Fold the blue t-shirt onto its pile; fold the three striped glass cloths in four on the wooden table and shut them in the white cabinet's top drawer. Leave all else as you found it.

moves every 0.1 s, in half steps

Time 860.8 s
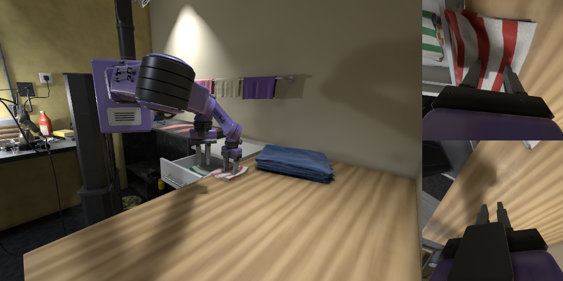C516 R493571420501600500598499518022e477500341 L526604472499600500570500429050e475508530

R496502499500502502500 L496506474 B501500510
L496506474500506500500 B501500509
R498502499 L496506476500506500500 B501500508
L497504481500506500500 B501500508
R496500499 L496506484 B501500507
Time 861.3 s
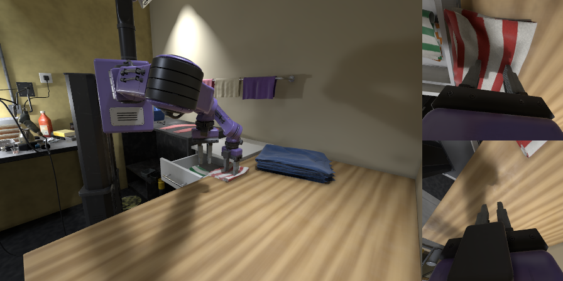C516 R494571422500600500598500520022e480500343 L526604471500600500569500428050e474509528

L496506486500504500500 B500500506
R496502499500502500500 L496506486 B500500505
R496502499 L495504488500504500500 B500500504
L495506490
R498502499 L496506493500504500500 B500500502
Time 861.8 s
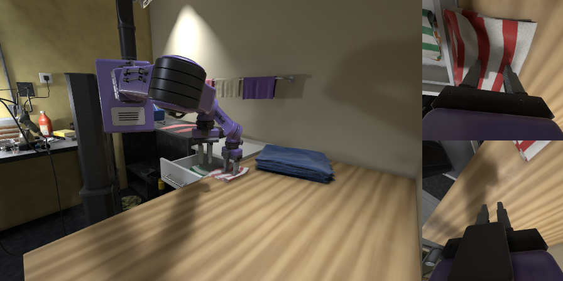C516 R494571423500600500598500521022e481500344 L526604470500600500569500427050e473509527

R496502499500502500500 L496504493
hold
R496500499 L495506494
R498500499 L496506499
hold
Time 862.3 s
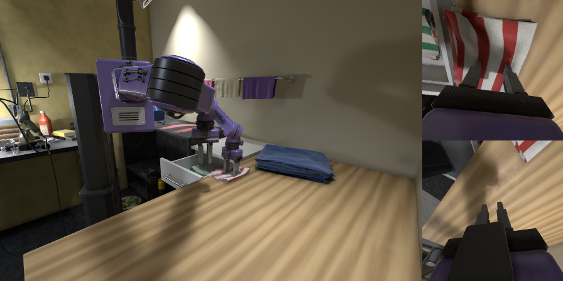C516 R494571422500600500598500520022e480500343 L526604468500600500568500427050e473510526

hold
hold
R502506513501506498540 L494500505
R507514527501514496540
R512524550500526492537 L496502507
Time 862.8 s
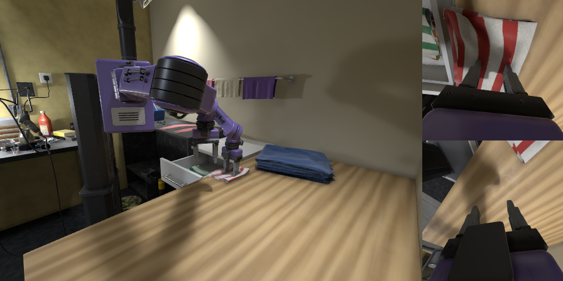C516 R495573424501600501599499516072e481500344 L526604468500600500568500427050e473509526

R516528565501534490500 L495502511500498500500
R514530573502540488500 L494502513
R511530574502540486500 L494502515
R505528573501538484500 L494502513
R500526569500536479500e546512564 L493502510501500498500
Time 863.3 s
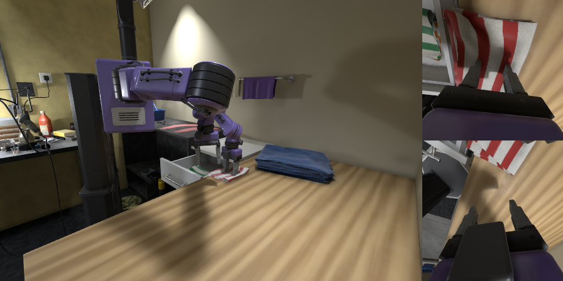C516 R498579438511599499599489488072e496501359 L525604470499600500569500427050e473509527

R495522567497532476500e544516576 L493502508501498498500
R491520566494530471500e543514586 L495502509
R484518566490528470500e542510602 L495502509
R482518566491528468500 L495502509
R479518565491528468500 L493502508
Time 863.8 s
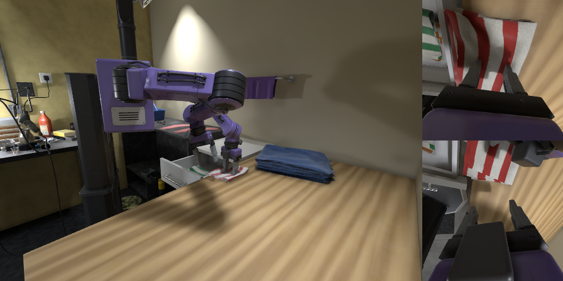C516 R497583451530595489589468469072e507502384 L525604471500600500569500428050e473508528

R481516565493528469500 L493502508
R481516563490528470500e507500617 L493502508500498500500
R484516562490528470500e495504615 L495502509
R486520561488528469500e484506616 L495502509
R491522560486526469500e474506613 L495502509
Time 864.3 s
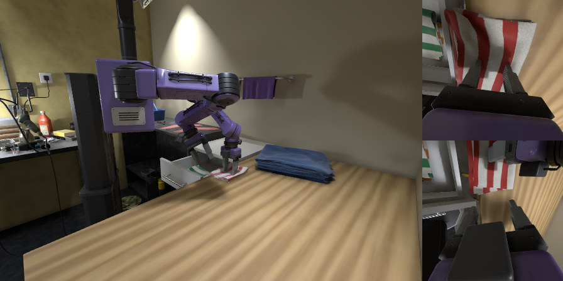C516 R494586463546586476574449456072e508502416 L525604472500600500570500429050e473508529

R495524559482524470500e465510609 L493502508
R499524558479522471500 L493502510500498500500
R502526557477522472500 L493502510
R502526555479522473500 L493502510
R503522547482518478500e458530558 L493502508
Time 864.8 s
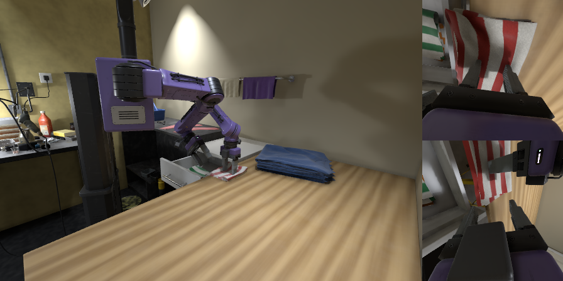C516 R494592476557567453550426455072e496505443 L524604473500600500571500429050e473507530

R504518537487514481500e471534533 L493502508
R502512521493508489500
R501506511
L497502503
hold
L497502503501498498500
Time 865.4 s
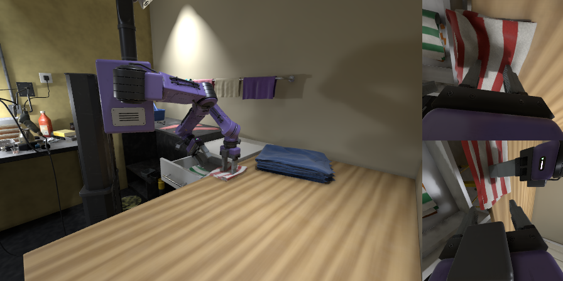C516 R495593479559562447543421456072e490509451 L524604474500600500571500429050e473508531

hold
hold
L497502503500500500500
hold
hold
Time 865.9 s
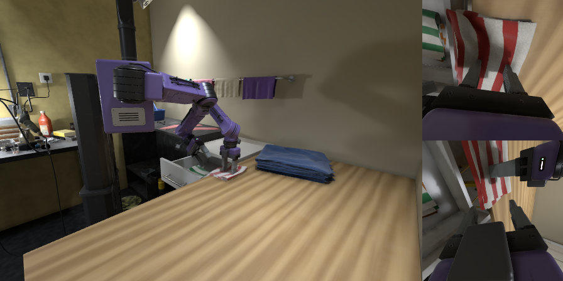C516 R495593479559562448543421456072e490509450 L524604474500600500571500430050e473507531

hold
hold
R499502504
R498504506
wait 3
R503508503
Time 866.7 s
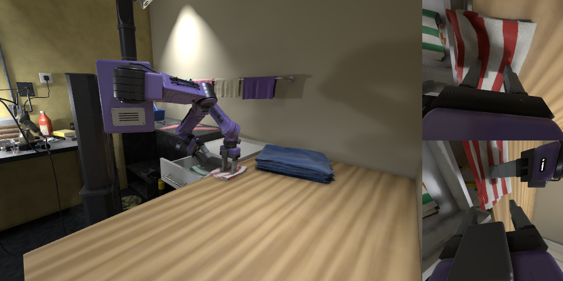C516 R495593479559562448543421456072e490509451 L524604474500600500571500430050e473507531

R508518502
R516530501 L494502505
R522540496
R528542490e524534461
R529542481 L494502505
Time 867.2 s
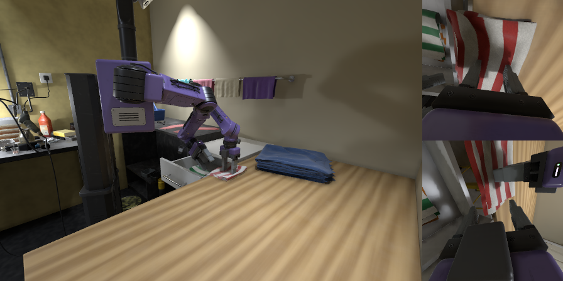C516 R499599479559562447543421456072e490514449 L524604474500600500571500430050e473507532

R530536476
R531532472
R531532472
R529532471 L494502505
R524528476e523518459
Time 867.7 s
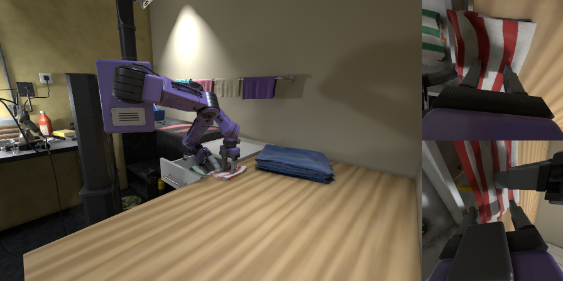C516 R505605473559562448543421456072e493518444 L524604474500600500571500430050e473507532

R518522480
R509514490
hold
hold
hold
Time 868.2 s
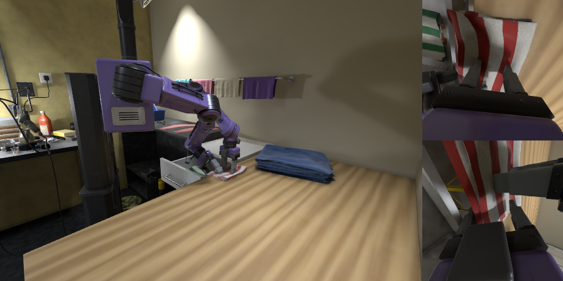C516 R508609470559562448543421456072e494521441 L524604474500600500571500430050e473507532

hold
R498488501
R498474501
R497464503
R497464503
R496468505e520476481
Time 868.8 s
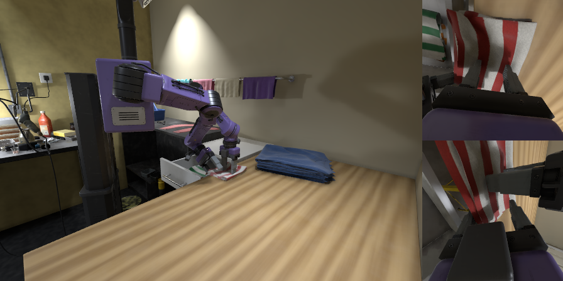C516 R508604470559562448543422456072e495516441 L524604474500600500571500430050e473507532

R497468503e521478477
R497468503
R498466501
R498470501
R500474500
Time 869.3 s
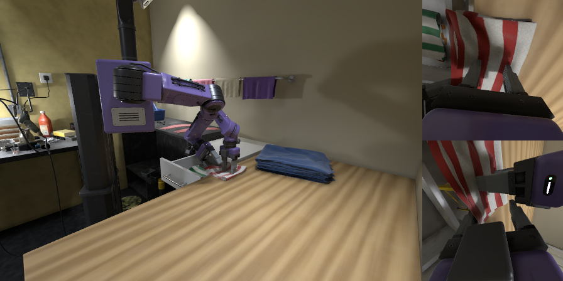C516 R508597470559562448543422456072e497510441 L524604474500600500571500430050e473507532

R499484502
R499492502
hold
hold
hold
R489514509498500499460
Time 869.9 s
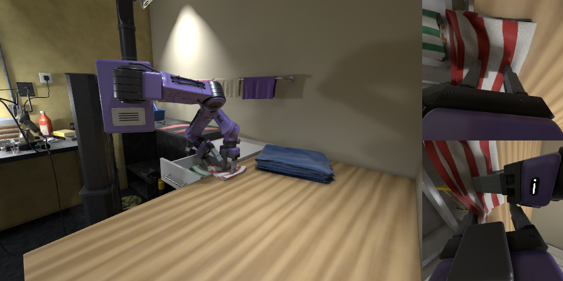C516 R508595470559562448543421456072e497508441 L524604474500600500571500430050e473507532

R483526516498500499460e497526495
R477532520500500500460e494534498
R480528517500500500468
R486520512
R491514508
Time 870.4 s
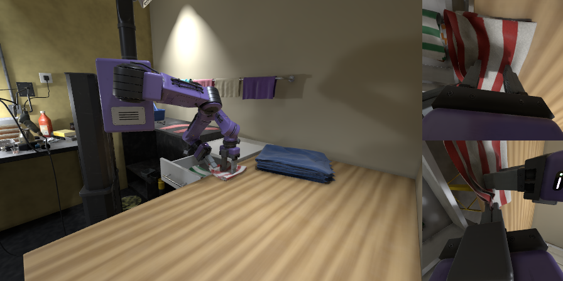C516 R505599473559561447543421456005e494514444 L523604474500600500571500430050e473507532

hold
hold
hold
hold
hold
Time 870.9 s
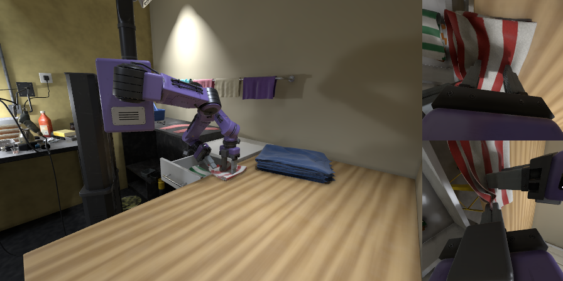C516 R505600474559562447543421456005e494514444 L524604474500600500571500430050e473507532

hold
hold
hold
hold
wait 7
L497484503500500500522
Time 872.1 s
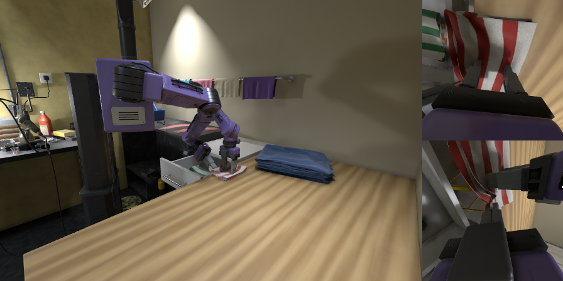C516 R505600474559562447543421456005e494514444 L524604474500600500571500430050e473507532

L498462506
L507436512493500494500e500474513
L512424522486502490500e496470534
L517428541478502483500e485472564
L517440555471502479500e473482582
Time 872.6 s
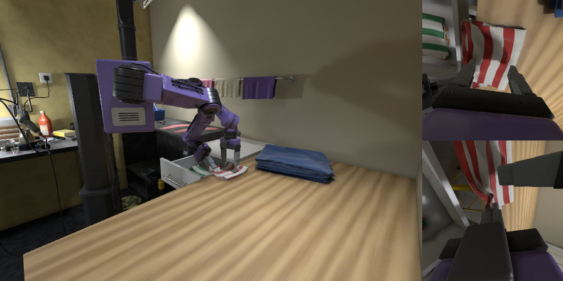C516 R505600473559562448543421456005e494514444 L526592477505600493570492429072e471500540

L515462563468502474500e467496590
L509480559467502471500e457514587
L500496554467502471500
L493502552467502471500
L487502550467502471500
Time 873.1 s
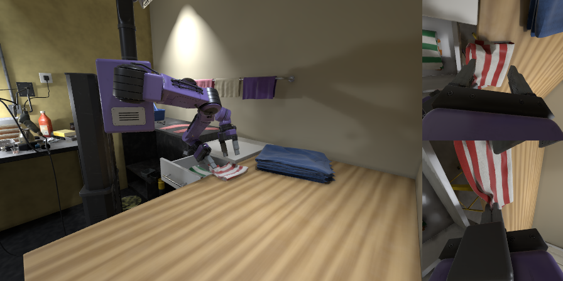C516 R505600474559562447543421456005e494514444 L528587489524592470565462434072e460500563

L481504551467502471500
L476506547467502469500
L472512546467500469500
L468520545467500469500
L465530542467500471500
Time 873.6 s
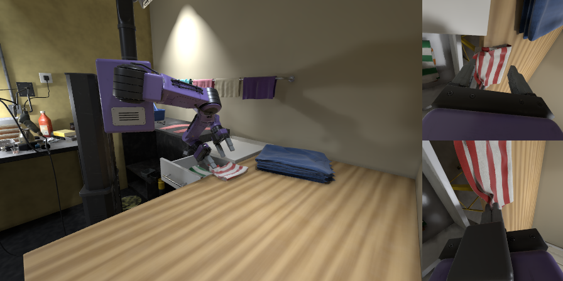C516 R505600474559562447543421456005e494514444 L524588498542576450553435446072e443508579

L468532536472500475500
L472530529479500479500
L485518521
L492510512
L498504506499500498500
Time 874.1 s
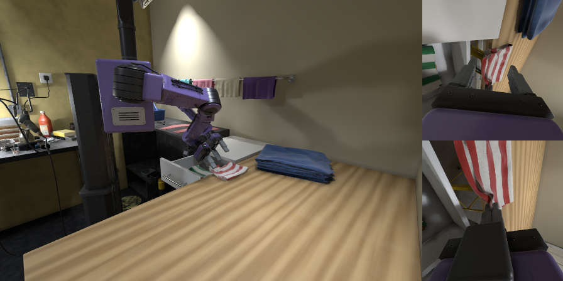C516 R505600474559562447543421456005e494514444 L519593503551562440543421456072e432516583

hold
hold
hold
hold
hold
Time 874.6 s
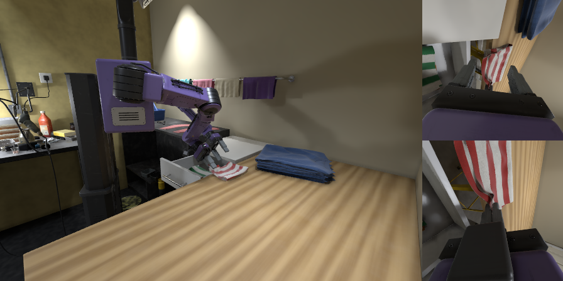C516 R505600474559562447543421456005e494514444 L519593503551562440543421456072e432516583

L498502506
L500502508
hold
hold
hold
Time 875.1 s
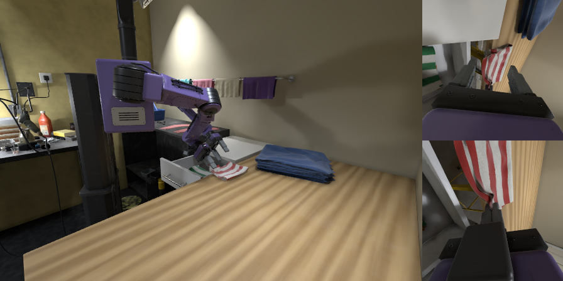C516 R505600474559562447543421456005e494514444 L519593504551562440543421456072e432516584

hold
hold
hold
hold
hold
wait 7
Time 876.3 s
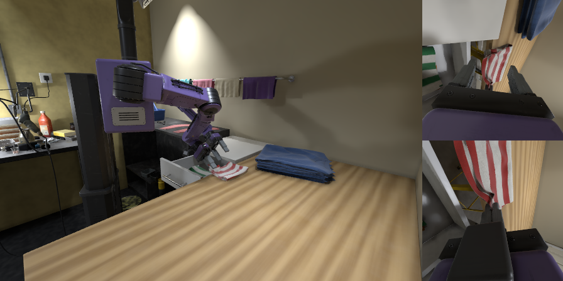C516 R505600474559562447543421456005e494514444 L519593504551562440543421456072e432516584

hold
hold
hold
hold
hold
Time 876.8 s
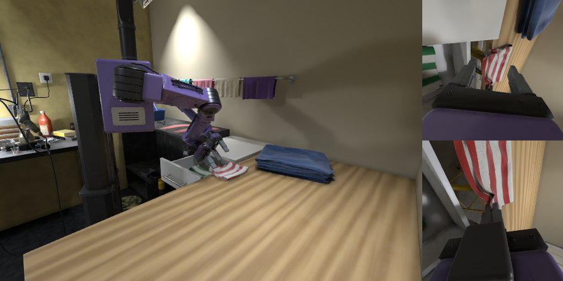C516 R505600474559562447543421456005e494514444 L519593504551562440543421456072e432516584

hold
hold
hold
hold
hold
hold
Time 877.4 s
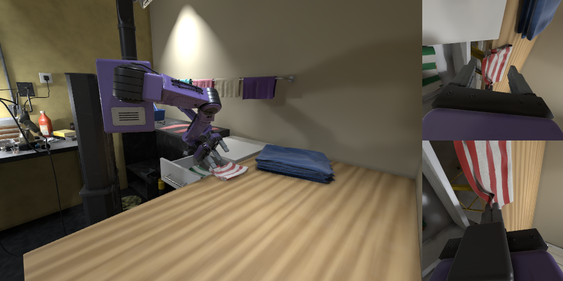C516 R505600474559562447543421456005e494514444 L519593504551562440543421456072e432516584

hold
hold
hold
hold
hold
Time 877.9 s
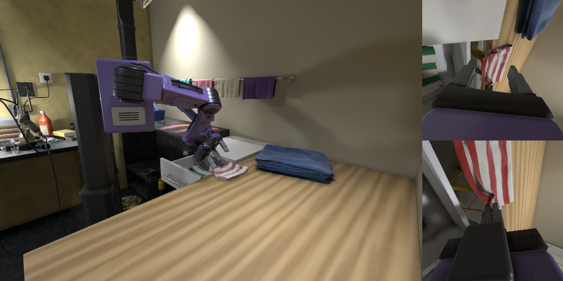C516 R505600474559562447543421456005e494514444 L519593504551562440543421456072e432516584

hold
hold
hold
hold
hold
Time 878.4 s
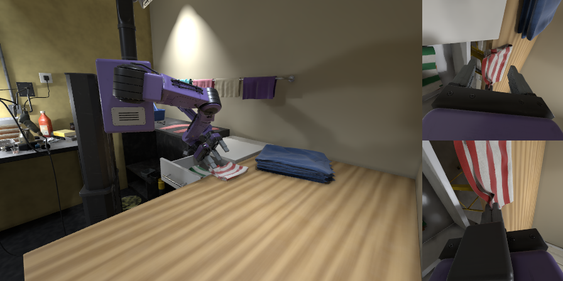C516 R505600474559562447543421456005e494514444 L519593504551562440543421456072e432516584

hold
hold
hold
hold
hold
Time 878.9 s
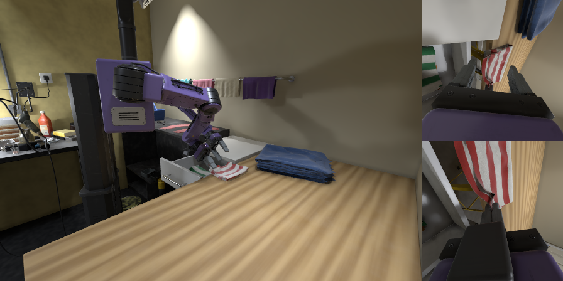C516 R505600474559562447543421456005e494514444 L519593504551562440543421456072e432516584

hold
L499510502
L503520497
L507532490
L513538483
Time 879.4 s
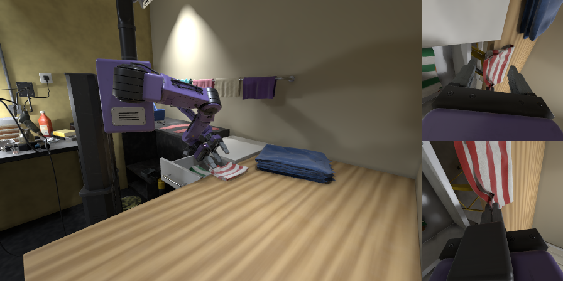C516 R505600474559562447543421456005e494514444 L520596502551562440543421456072e433517582

L519540479
L523538478
L526536476
L528532475
L531530474
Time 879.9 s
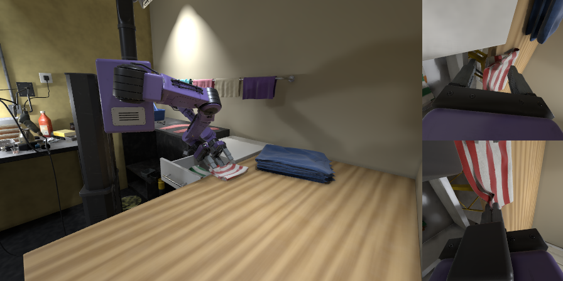C516 R505600474559562447543421456005e494514444 L524603497551562440543421456072e440523577

L531528474
L525524478
L520518483498500499500
L511512493
hold
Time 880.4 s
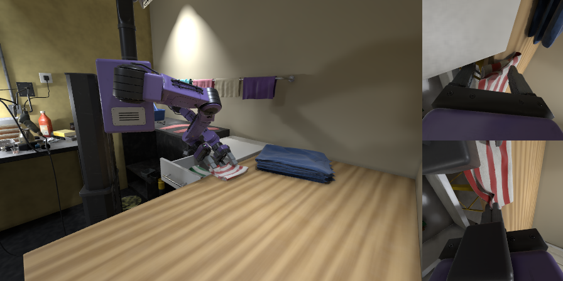C516 R505600474559562447543421456005e494514444 L530607492551561440543421456072e443529571

hold
hold
hold
hold
hold
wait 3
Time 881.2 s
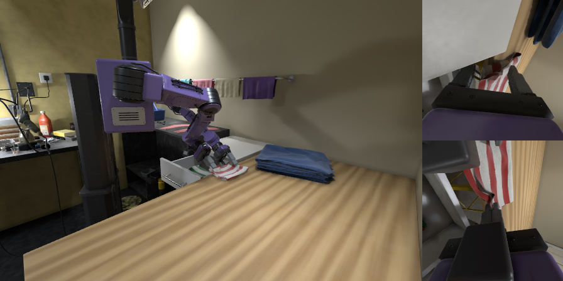C516 R505600474559562447543421456005e494514444 L530607492551561440543421456072e443529571

hold
hold
hold
hold
hold
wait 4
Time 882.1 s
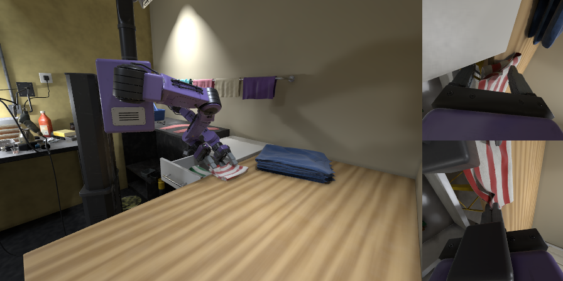C516 R505600474559562447543421456005e494514444 L530607492551561440543421456072e443529571

hold
hold
hold
hold
hold
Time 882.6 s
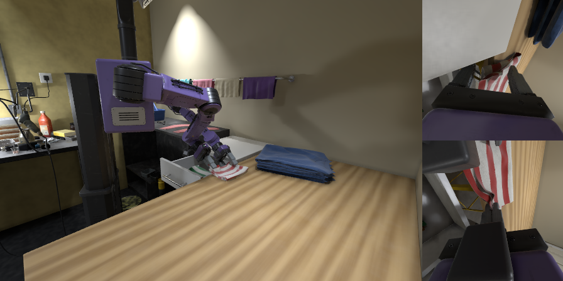C516 R505600474559562447543421456005e494514444 L530607492551561440543421456072e443529571

hold
hold
hold
hold
hold
hold
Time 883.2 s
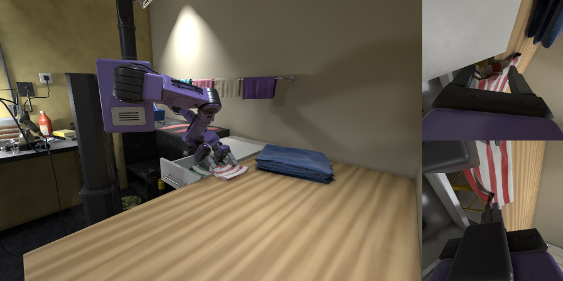C516 R505600474559562447543421456005e494514444 L530607492551561440543421456072e443529571

hold
hold
hold
hold
hold
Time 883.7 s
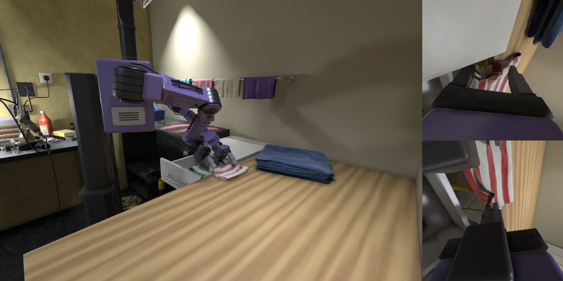C516 R505600474559562447543421456005e494514444 L530607492551561440543421456072e443529571

hold
hold
hold
hold
hold
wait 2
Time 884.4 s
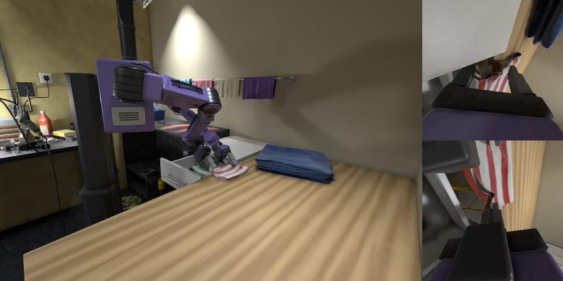C516 R505600474559562447543421456005e494514444 L530607492551561440543421456072e443529571

hold
hold
hold
hold
hold
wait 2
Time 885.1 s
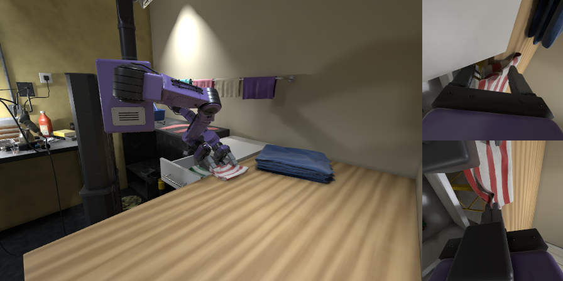C516 R505600474559562447543421456005e494514444 L530607492551561440543421456072e443529571

hold
hold
hold
hold
hold
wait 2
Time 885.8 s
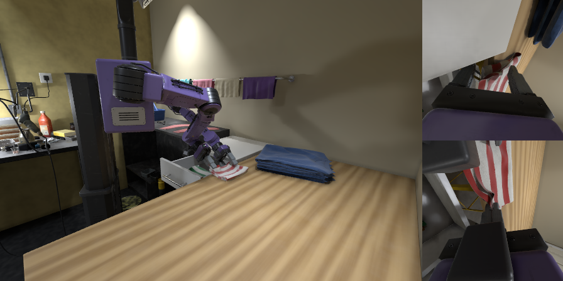C516 R505600474559562447543421456005e494514444 L530607492551561440543421456072e443529571

R494502505
R489502507 L499500502
R486502511 L500500500
R488500511 L500498500
R491500508
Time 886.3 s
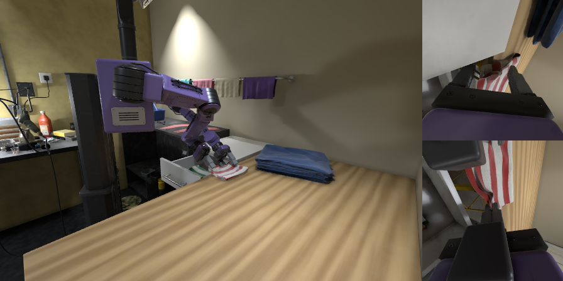C516 R504600475559562447543421456005e493514445 L530607492551561440543421456072e444529571

hold
hold
hold
hold
hold
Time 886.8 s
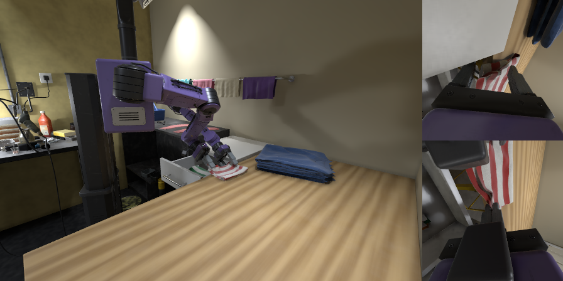C516 R503600475559562447543421456005e493514446 L530607491551561440543421456072e444529571

L501494504
L503486505
L502478507
L501474504
L499470504
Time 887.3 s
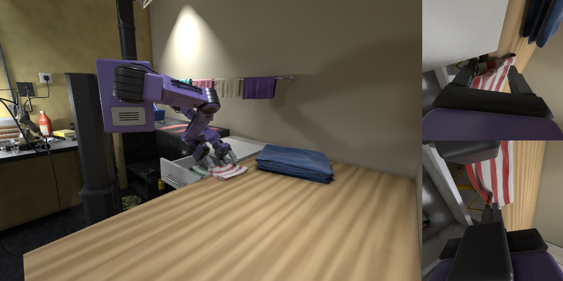C516 R503600475559562447543421456005e493514446 L531604492551561440543421456072e445526572

L499468502
L497470503e525468493
L495472503e523470492
L497474503e521472492
L498476501e522478488
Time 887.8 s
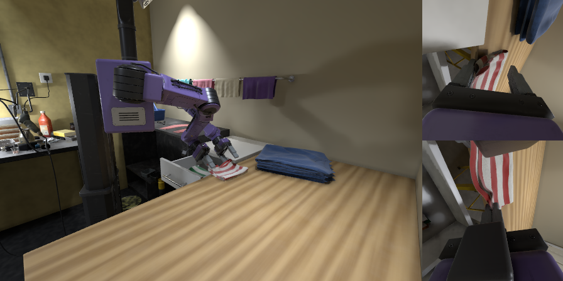C516 R503600475559562447543421456005e493514446 L531597492551561440543421456072e446519574

hold
hold
L498500501
hold
hold
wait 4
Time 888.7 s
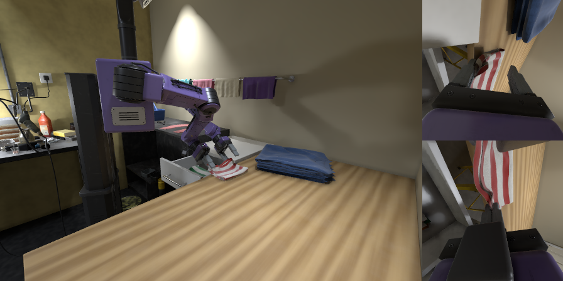C516 R503600475559562447543421456005e493514446 L531595492551561440543421456072e447517574

hold
hold
hold
hold
hold
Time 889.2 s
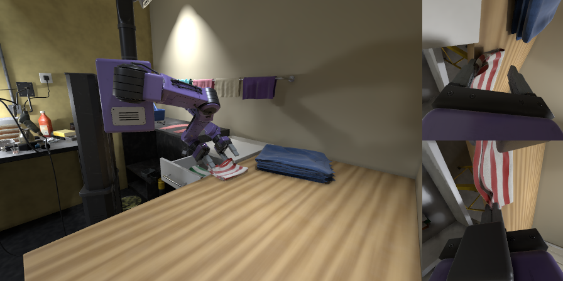C516 R503600475559562447543421456005e493514446 L531595492551561440543421456072e447517574

hold
hold
hold
hold
hold
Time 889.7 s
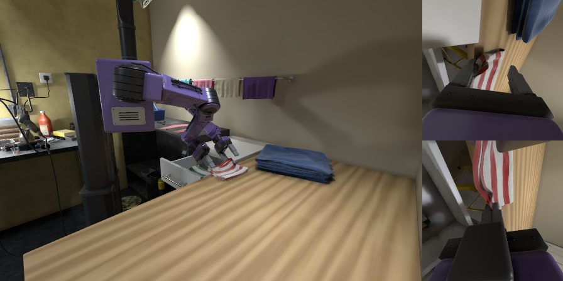C516 R503600475559562447543421456005e493514446 L531595492551561440543421456072e447517574

hold
hold
hold
hold
hold
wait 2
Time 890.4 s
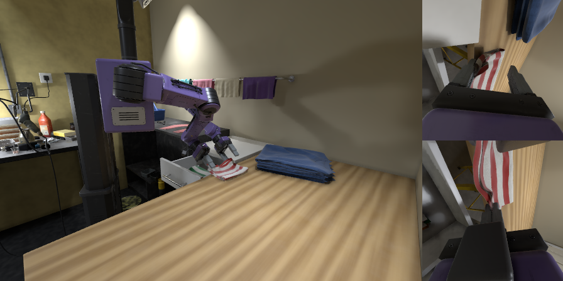C516 R503600475559562447543421456005e493514446 L531595492551561440543421456072e447517574

hold
hold
hold
hold
hold
